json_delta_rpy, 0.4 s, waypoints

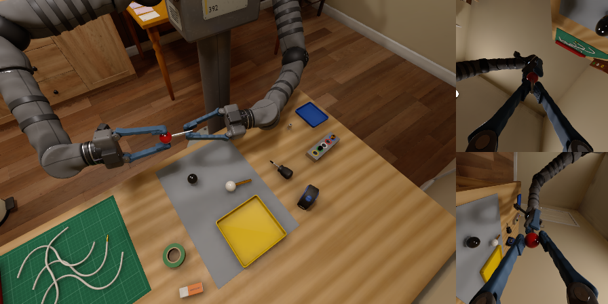R 401 -392 993, 21 97 -9, -31 16 94, 32. L 416 -320 988, -21 -97 9, 93 -23 -30, 7. Camera 783 -417 1475, -44 28 -86, 53 85 0

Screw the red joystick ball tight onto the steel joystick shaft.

{"right": {"position": {"x": 0.2, "y": 0.0, "z": -0.1}, "rotation": {"roll": 14.2, "pitch": 55.3, "yaw": 2.2}, "grip": 0.01}, "left": {"position": {"x": 0.6, "y": -0.3, "z": -1.1}, "rotation": {"roll": -21.9, "pitch": -54.2, "yaw": 16.9}, "grip": 0.00}}
